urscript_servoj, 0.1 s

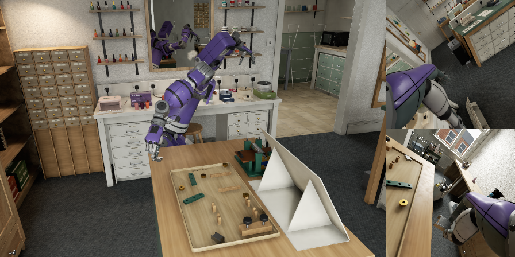R joints 8 127 -113 88 97 31 101, -66 -773 986, -11 -10 -99, -13 -99 12, 9, tips 16 31 124, 15 64 125, 7 45 62, -10 43 56. L joints 146 78 -62 112 84 -114 47, 402 380 1205, 0 0 -100, -94 -34 0, 96, tips 15 12 123, 21 -106 124, 4 -106 125, -13 -107 122. Torso joints 375. Base. Camera 241 -1890 1580, -11 92 -37, 99 11 -2
servoj([0.1362, 2.2208, -1.9808, 1.5349, 1.7001, 0.5414, 1.7715]) # right
rq_move(232) # right
set_thumb([0.016, 0.031, 0.124]) # right
set_index([0.015, 0.064, 0.125]) # right
set_middle([0.007, 0.045, 0.062]) # right
set_ring([-0.010, 0.043, 0.056]) # right
servoj([2.5472, 1.3545, -1.0902, 1.9573, 1.4743, -1.9889, 0.8248]) # left
rq_move(0) # left
set_thumb([0.015, 0.012, 0.123]) # left
set_index([0.021, -0.106, 0.124]) # left
set_middle([0.004, -0.106, 0.125]) # left
set_ring([-0.013, -0.107, 0.122]) # left
set_torso([0.375])
set_base([0.000, 0.000, 0.0000])

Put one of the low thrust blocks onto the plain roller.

servoj([0.3021, 2.2079, -1.9320, 1.4526, 1.7197, 0.3792, 1.6111]) # right
rq_move(255) # right
set_thumb([0.021, 0.069, 0.104]) # right
set_index([0.024, 0.022, 0.101]) # right
set_ring([-0.010, 0.043, 0.055]) # right
servoj([2.5503, 1.3523, -1.0887, 1.9548, 1.4739, -1.9920, 0.8237]) # left
set_torso([0.373])
